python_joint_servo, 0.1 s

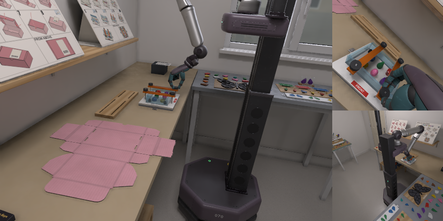R joints 17 91 6 118 -11 -63 -19, 355 8 864, 0 0 -100, 99 14 0, 16, tips 12 31 124, 23 63 125, 5 61 125, -10 43 56, -22 42 51. Torso joints 967. Base. Camera 187 1274 1294, 15 -90 -42, -98 -20 7
arm.servo_j([0.301, 1.587, 0.104, 2.057, -0.199, -1.097, -0.330])
arm.gripper.move(0.016)
arm.move_thumb(0.012, 0.031, 0.124)
arm.move_index(0.023, 0.063, 0.125)
arm.move_middle(0.005, 0.061, 0.125)
arm.move_ring(-0.010, 0.043, 0.056)
arm.move_little(-0.022, 0.042, 0.051)
torso.move(0.967)
base.move(0.000, 0.000, 0.000)

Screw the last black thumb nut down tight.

arm.servo_j([0.303, 1.593, 0.124, 2.063, -0.145, -1.116, -0.324])
arm.gripper.move(0.001)
arm.move_thumb(0.025, 0.066, 0.108)
arm.move_index(0.020, 0.043, 0.117)
arm.move_middle(0.005, 0.043, 0.116)
arm.move_ring(-0.010, 0.042, 0.056)
